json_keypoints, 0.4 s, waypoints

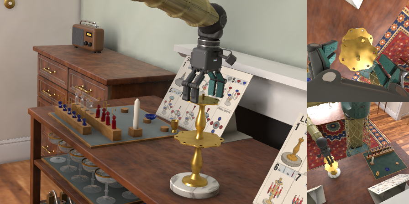R 743 -558 288, -1 0 -100, -95 -30 1, 108. Base. Camera -111 -1728 657, 49 83 -26, 87 -49 7
{"arm": {"points": [743.8, -557.4, 407.8, 804.1, -538.2, 287.4, 682.3, -577.0, 288.2]}, "base": [0.0, 0.0, 0.000]}

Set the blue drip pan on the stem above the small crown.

{"arm": {"points": [747.5, -547.2, 442.9, 807.5, -527.4, 322.5, 686.1, -567.3, 323.3]}}
